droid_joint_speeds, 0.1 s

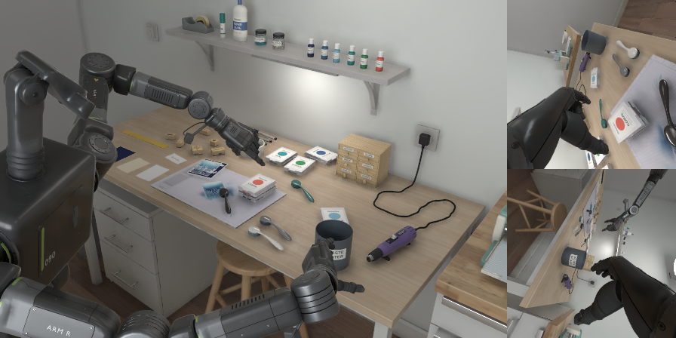R joints 79 -5 -27 45 85 -73 -133, 692 119 164, 60 64 -48, -71 70 6, 92, tips 16 -6 124, 21 100 126, 4 101 125, -13 101 122, -28 99 105. L joints 65 123 -69 112 108 -23 -52, 372 608 152, 26 48 -84, -88 48 1, 60, tips 15 5 125, 15 -98 126, 6 -44 74, -10 -40 66, -22 -39 59. Torso joints 141. Camera 708 -730 864, -21 85 -48, 97 23 0

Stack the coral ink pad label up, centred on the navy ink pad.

[0.00, 0.00, 0.00, 0.00, 0.00, 0.00, 0.00, 0.05, 0.000, 0.000, 0.000, 0.000, 0.000, 0.000, 0.000, 0.000, 0.000, 0.000, 0.000, 0.000, 0.000, 0.000, 0.000, 0.01, 0.04, 0.01, 0.04, 0.00, -0.01, 0.02, 0.37, 0.000, 0.000, 0.000, 0.000, 0.000, 0.000, 0.000, 0.000, 0.000, 0.000, 0.000, 0.000, 0.000, 0.000, 0.000, 0.000]
